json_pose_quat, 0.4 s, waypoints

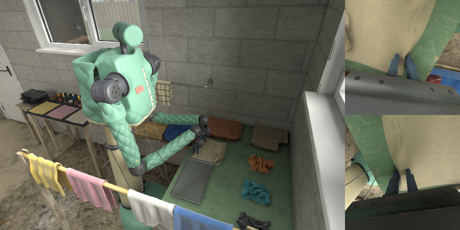R 440 190 813, 3 0 -100, 100 0 3, 18. L 454 355 813, 3 0 -100, -100 0 -3, 18. Base. Camera 836 -1029 1974, -37 77 -53, 92 40 -6
{"right": {"position": [0.440, 0.190, 0.813], "rotation": [0.011, 0.705, 0.709, 0.010], "gripper": 0.018}, "left": {"position": [0.454, 0.355, 0.813], "rotation": [0.010, -0.709, 0.705, -0.011], "gripper": 0.018}, "base": [0.000, 0.000, 0.000]}

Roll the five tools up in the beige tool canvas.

{"right": {"position": [0.440, 0.190, 0.811], "gripper": 0.014}, "left": {"position": [0.453, 0.355, 0.811], "rotation": [0.009, -0.709, 0.705, -0.010], "gripper": 0.014}}
